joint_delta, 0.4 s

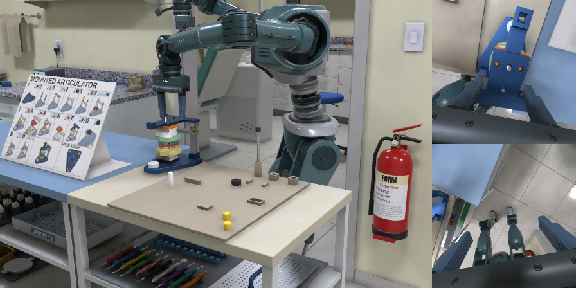R joints 116 37 -92 106 -66 97 -109, 398 -124 1191, 0 0 -100, 0 -100 0, 110. L joints 102 49 -107 108 95 -80 108, 441 213 1019, 0 0 -100, 77 -63 0, 66. Torso joints 463. Base. Camera 416 1707 1332, -7 -96 -26, -100 8 -2

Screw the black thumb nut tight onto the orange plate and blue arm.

R500500500499500500500500 L543618497580506461322500 B500500500
